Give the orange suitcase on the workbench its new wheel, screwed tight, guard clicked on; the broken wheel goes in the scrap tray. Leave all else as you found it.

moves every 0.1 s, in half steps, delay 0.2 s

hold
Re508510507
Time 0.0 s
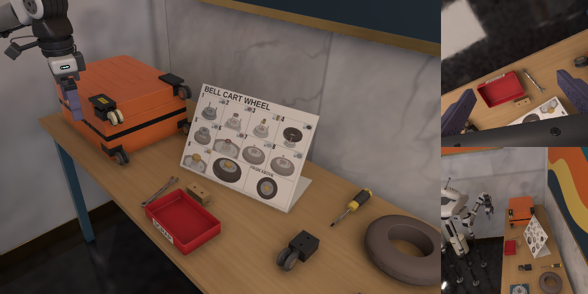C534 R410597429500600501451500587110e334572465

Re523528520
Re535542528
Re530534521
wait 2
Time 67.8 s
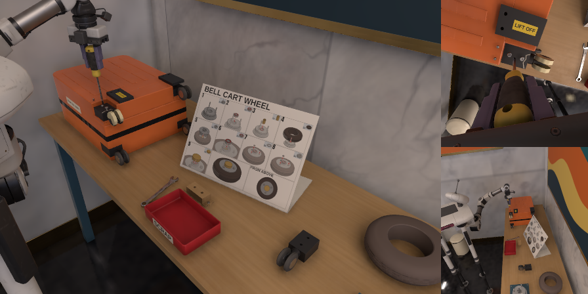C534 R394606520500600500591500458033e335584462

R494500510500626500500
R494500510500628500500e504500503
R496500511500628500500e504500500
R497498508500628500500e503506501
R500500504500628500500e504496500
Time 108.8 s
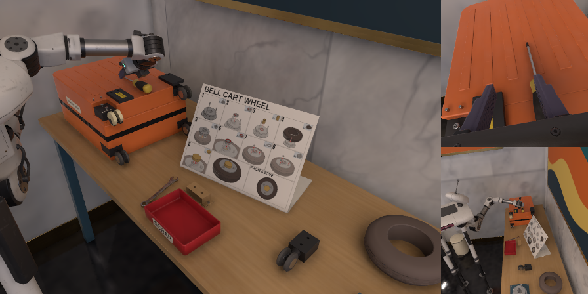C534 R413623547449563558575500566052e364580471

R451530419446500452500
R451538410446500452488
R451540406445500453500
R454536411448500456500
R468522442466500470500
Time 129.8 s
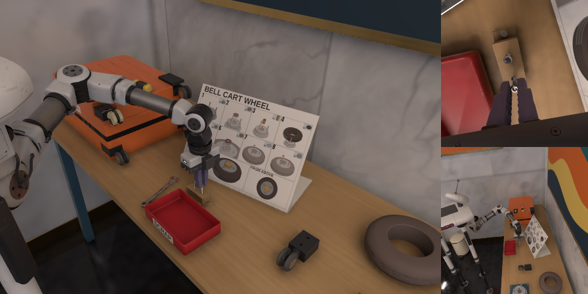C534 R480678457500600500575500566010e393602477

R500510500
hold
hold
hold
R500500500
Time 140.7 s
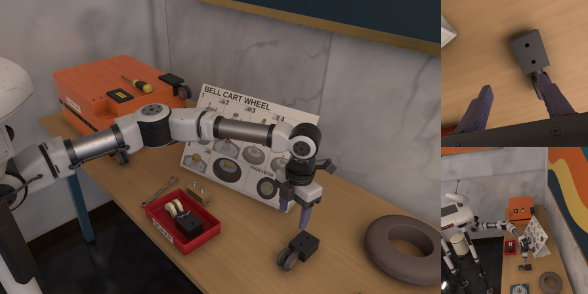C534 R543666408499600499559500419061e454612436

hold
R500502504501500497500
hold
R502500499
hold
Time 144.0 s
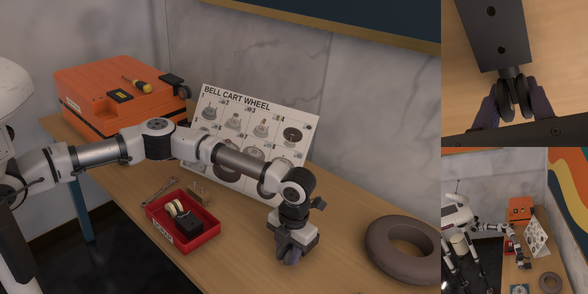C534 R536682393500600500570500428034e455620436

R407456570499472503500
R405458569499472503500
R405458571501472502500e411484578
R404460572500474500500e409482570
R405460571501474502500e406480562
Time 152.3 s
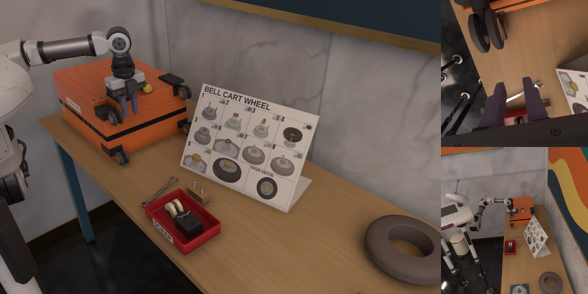C534 R426637494500600501575500566024e340587466

R590558442
R590558442
R590558442
R589558440
R590558442
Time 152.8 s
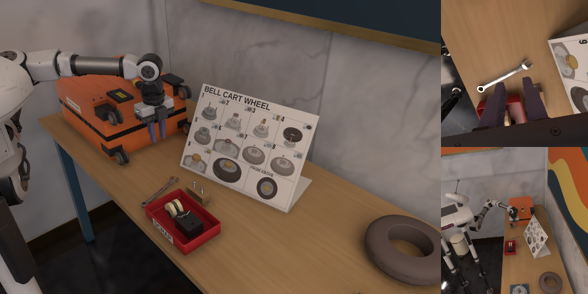C534 R449652480500600500575500566024e358591474

R590558442e597532514
R590558442
R575550449
R545530470
hold
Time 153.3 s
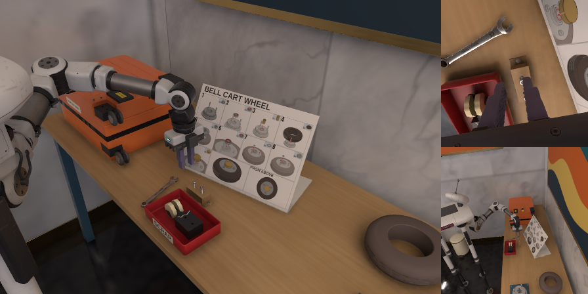C534 R471667465500600500575500566024e382597478

hold
hold
hold
hold
hold
R499500503
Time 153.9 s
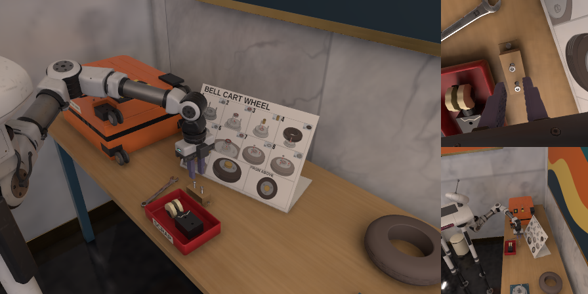C534 R477671461500600500575500566024e388599478

hold
hold
hold
R492526506
R484550514
R485554511
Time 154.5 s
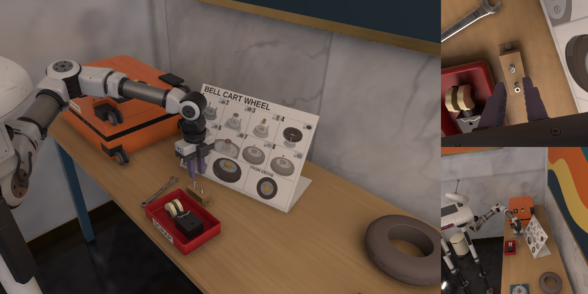C534 R477671461500600500575500566024e388599478

R494534505
R500516500
hold
hold
R500500500500500500476
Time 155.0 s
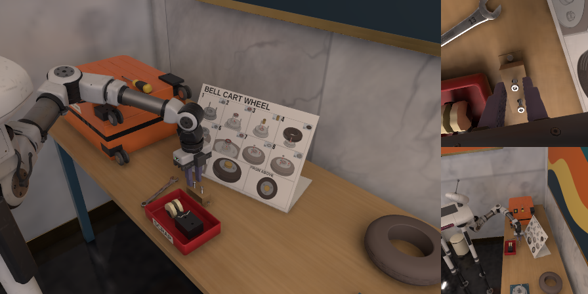C534 R474680463500600500575500566024e386603479

hold
hold
hold
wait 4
R500466500
R498432501
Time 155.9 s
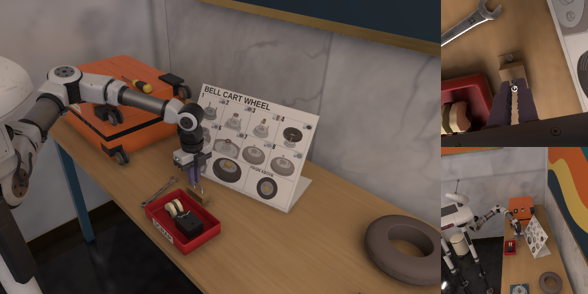C534 R474680463500600500575500566010e387603479

R488404508
R474402519
R451410536
R429424551e423474492
R414434561
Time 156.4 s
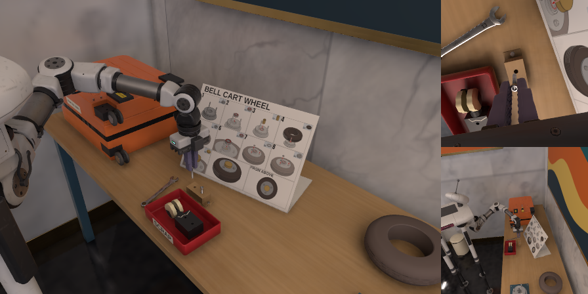C534 R472664465500600500575499566010e382595477

R413436563
R413436563
R415434563
R415436563
R415434563
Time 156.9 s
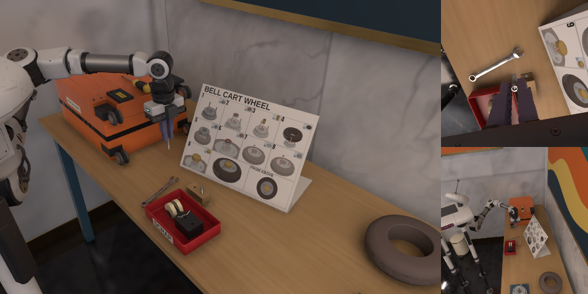C534 R453646479501600500575499566010e361589474

R415434563
R415436563e447492476
R413440563
R411446564
R407462566
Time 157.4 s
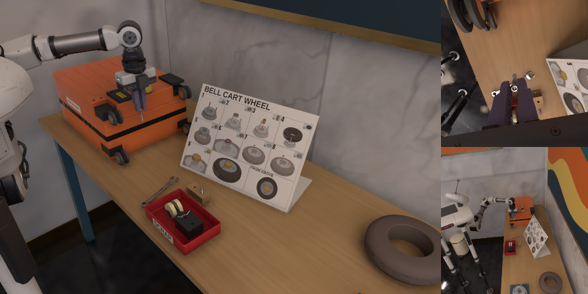C534 R431630495500600500575500566010e345584467

R403480570
R400492574
R402496573
R412506562
R430520549
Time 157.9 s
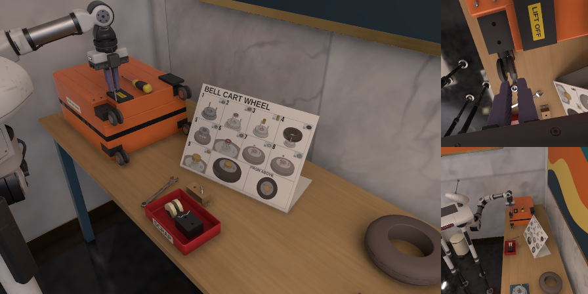C534 R408621512500600500575500566010e335585462

R461540530
R487554510
R500542500
hold
hold
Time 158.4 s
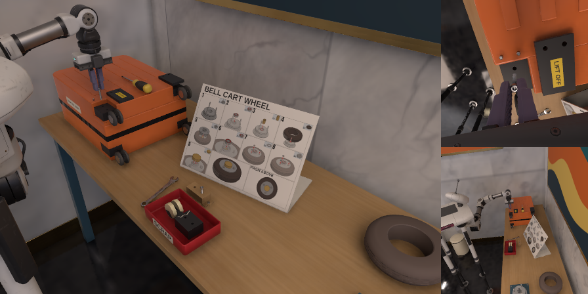C534 R393628523500600500575500566010e330589461

R500500500
hold
R500504500
R500508500
R499512503
R499512503
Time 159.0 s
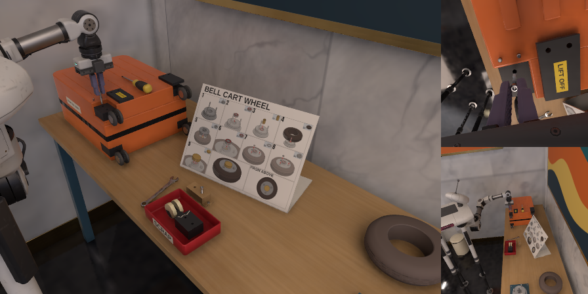C534 R393630522500600500575500566010e329590461

R501512502
R500512500
R500512500
R500512500
R500512500e497514504
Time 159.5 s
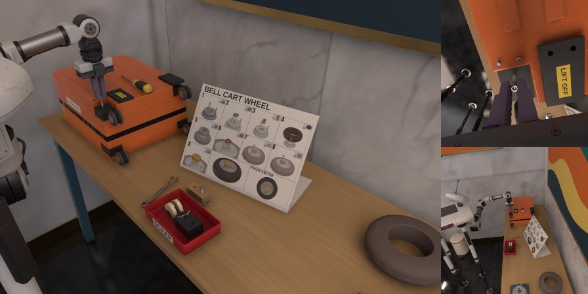C534 R393634523500600500575500566010e329592461

R500512500
R500512500
R500512500
R500512500
R500512500
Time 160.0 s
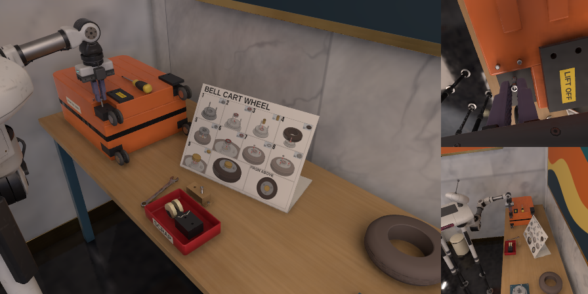C534 R393637523500600500575500566010e328594462

R500512500
R500512500
R500512500
R500514500
R500512500500500500514
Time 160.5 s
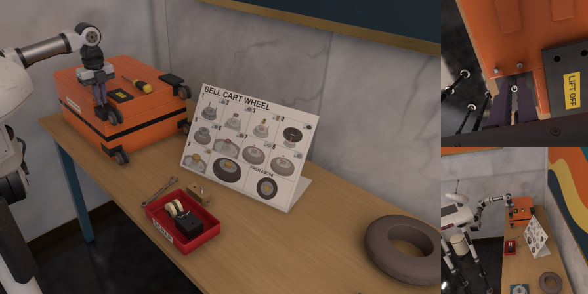C534 R393640523500600500575500566010e327596462

R500508500
hold
hold
hold
hold
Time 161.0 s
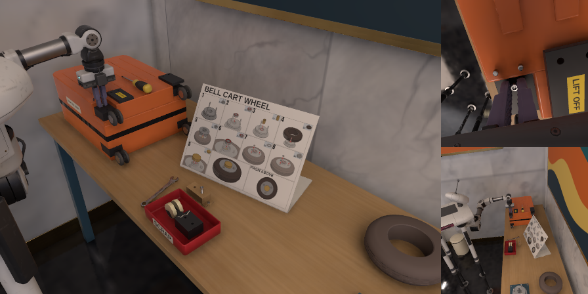C534 R393641523500600500575500566012e327597462

R500500500
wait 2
R500452500
R508412494
R539420470
R572468446
